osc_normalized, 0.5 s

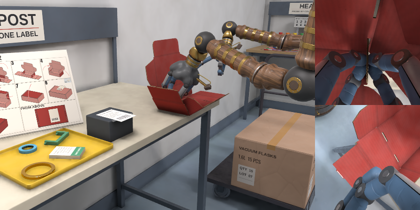R 613 -228 945, -11 57 -81, 96 26 6, 195, tips 0 -147 156, -25 0 112, 0 139 161, 17 0 147. L 673 127 909, 52 7 -85, -71 60 -38, 5, tips 0 13 177, 12 -1 178, 1 -12 178, -12 0 178. Base. Camera -36 1197 1264, 56 -78 -29, -81 -59 0

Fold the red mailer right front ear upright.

[0.144, 0.418, -0.200, 0.388, 0.053, -0.313, -1.00, 0.000, 0.000, 0.000, 0.000, 0.000, 0.000, 0.000, 0.000, 0.000, 0.000, 0.000, 0.000, 0.000, 0.000, 0.000, 0.000, 0.000, 0.000, 1.00, 0.000, 0.000, 0.000, 0.000, 0.000, 0.000, 0.000, 0.000, 0.000, 0.000, 0.000, 0.000, 0.000, 0.000, 0.000]
